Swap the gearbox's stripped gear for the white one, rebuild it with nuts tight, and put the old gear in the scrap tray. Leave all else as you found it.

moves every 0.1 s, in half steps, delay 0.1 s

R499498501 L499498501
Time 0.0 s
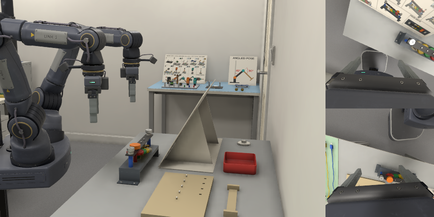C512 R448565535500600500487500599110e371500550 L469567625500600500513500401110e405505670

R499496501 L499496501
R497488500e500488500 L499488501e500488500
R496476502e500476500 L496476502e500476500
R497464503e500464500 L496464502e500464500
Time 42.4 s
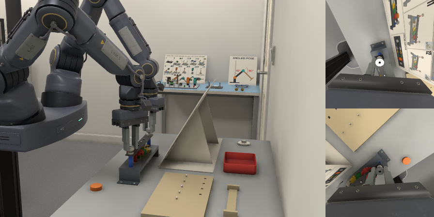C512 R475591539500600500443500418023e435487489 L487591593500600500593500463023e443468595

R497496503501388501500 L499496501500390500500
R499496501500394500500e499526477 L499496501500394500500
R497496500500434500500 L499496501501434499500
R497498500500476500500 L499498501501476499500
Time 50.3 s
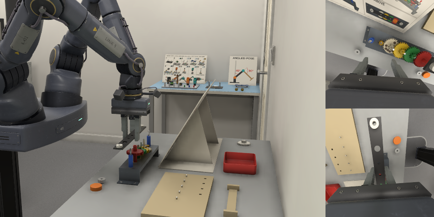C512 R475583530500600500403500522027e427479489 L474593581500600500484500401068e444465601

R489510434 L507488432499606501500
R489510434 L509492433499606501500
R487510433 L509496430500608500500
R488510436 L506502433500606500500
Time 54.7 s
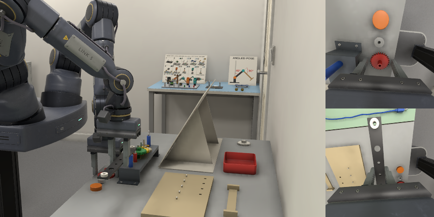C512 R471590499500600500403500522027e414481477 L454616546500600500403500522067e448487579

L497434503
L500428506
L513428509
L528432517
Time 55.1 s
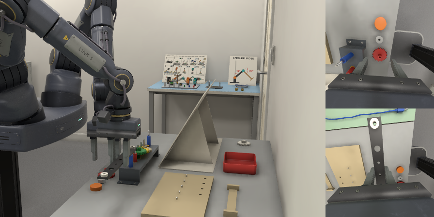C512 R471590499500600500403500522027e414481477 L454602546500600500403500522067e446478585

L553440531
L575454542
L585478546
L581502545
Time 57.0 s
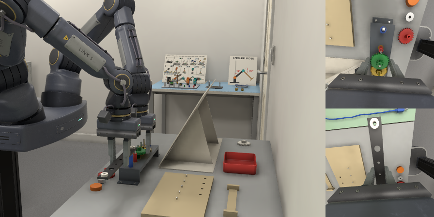C512 R471590499500600500403500522027e414481477 L479601559500600500403500522056e460478601

L499464501
L499456501
L496458502
L483464504
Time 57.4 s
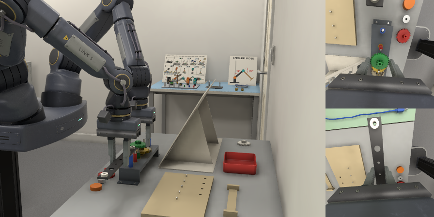C512 R471590499500600500403500522027e414481477 L479593559500600500403500522056e457473604

L466476508
L451492510
L441510509
L437536511
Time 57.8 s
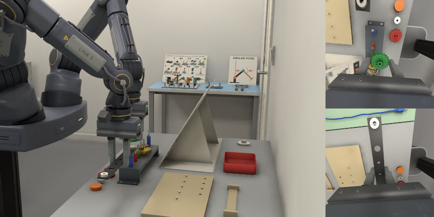C512 R471590499500600500403500522027e414481477 L472590560500600500403500522056e454470605

L437558511
L444576509
L456584507
L476580506
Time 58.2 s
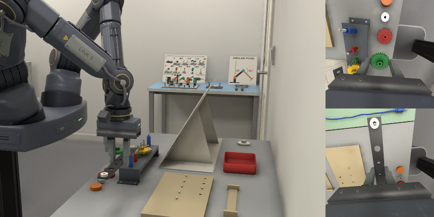C512 R471590499500600500403500522027e414481477 L458606562500600500403500522056e451476592

L492568503500500500500
L497544503
L500516503500500500511
L500502503
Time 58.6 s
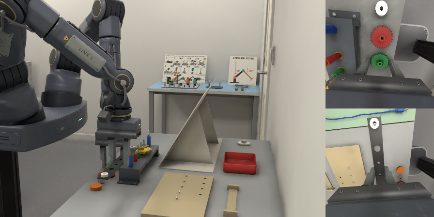C512 R471590499500600500403500522027e414481477 L458617562500600500403500522056e452483586

L499500501
L499500501
hold
hold
L499474501
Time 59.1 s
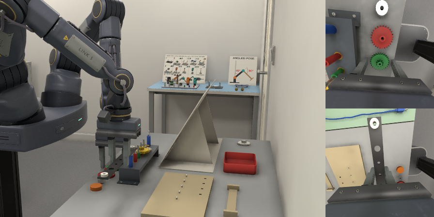C512 R471590499500600500403500522027e414481477 L458617562500600500403500522067e453484586

L499448501
L499430501499500499500
L502428504
L516426506
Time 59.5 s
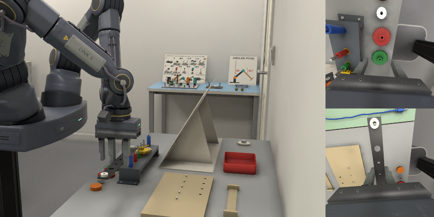C512 R471590499500600500403500522027e414481477 L458606562500600500403500522067e450474594

L533430511
L552442514
L563460519
L568490520
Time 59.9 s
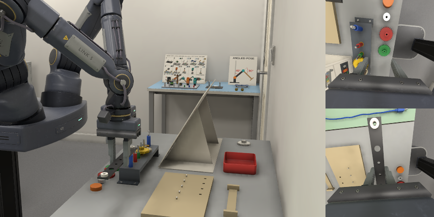C512 R471590499500600500403500522027e414481477 L464593564500600500403500522067e451468604

L566518519
L556548515
L543564512
L523548507
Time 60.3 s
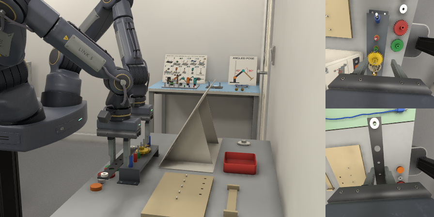C512 R471590499500600500403500522027e414481477 L480598567500600500403500522067e461476607

L506518505
hold
hold
hold
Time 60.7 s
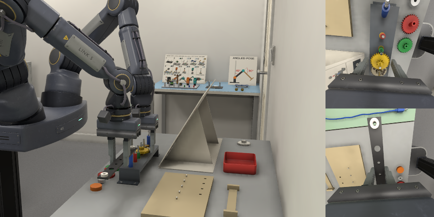C512 R471590499500600500403500522027e414481477 L481603568500600500403500522067e462478606

L499498501500500500480
L499500501
hold
hold
hold
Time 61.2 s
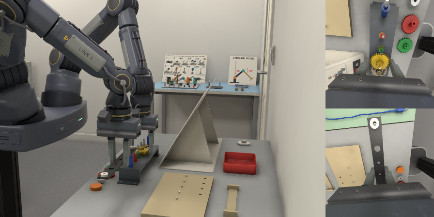C512 R471590499500600500403500522027e414481477 L481603568500600500403500522057e462478606

hold
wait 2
L499478501
L499456501
L499442501
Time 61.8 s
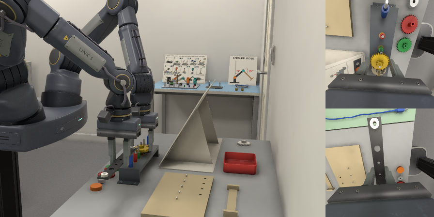C512 R471590499500600500403500522027e414481477 L481600568500600500403500522056e462477607

L497444503
L484456509
L468474518
L453494526
